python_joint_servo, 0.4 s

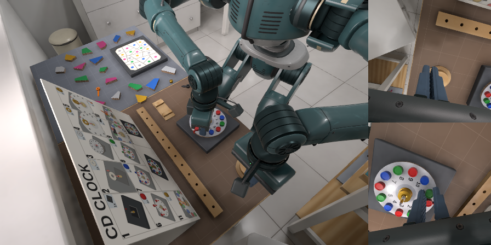R joints 98 -4 -102 72 -78 81 -46, 454 92 813, 0 -1 -100, 87 50 0, 14. L joints 95 51 -90 89 -88 93 -152, 509 289 858, 1 0 -100, -17 -99 0, 3. Torso joints 255. Base. Camera 719 321 1332, -38 -45 -81, -71 70 -6
right.servo_j([1.709, -0.074, -1.788, 1.258, -1.368, 1.406, -0.796])
right.gripper.move(0.014)
left.servo_j([1.651, 0.893, -1.571, 1.558, -1.530, 1.627, -2.647])
left.gripper.move(0.003)
torso.move(0.255)
base.move(0.000, 0.000, 0.000)

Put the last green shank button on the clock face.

right.servo_j([1.698, -0.077, -1.795, 1.254, -1.376, 1.397, -0.796])
right.gripper.move(0.000)
left.gripper.move(0.007)
